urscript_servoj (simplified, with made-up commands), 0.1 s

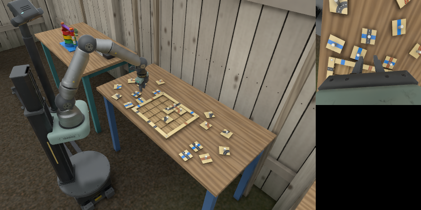R joints -14 26 -5 101 13 52 45, 544 116 875, 0 13 -99, 69 72 10, 30. Torso joints 412. Base. Camera 285 -1169 1809, 22 74 -64, 96 -28 0
servoj([-0.2393, 0.4606, -0.0900, 1.7672, 0.2206, 0.9013, 0.7848])
rq_move(184)
set_torso([0.412])
set_base([0.000, 0.000, 0.0000])

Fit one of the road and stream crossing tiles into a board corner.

servoj([-0.3451, 0.4497, -0.0828, 1.8183, 0.1206, 0.8582, 0.8140])
set_base([0.000, 0.000, 0.0001])
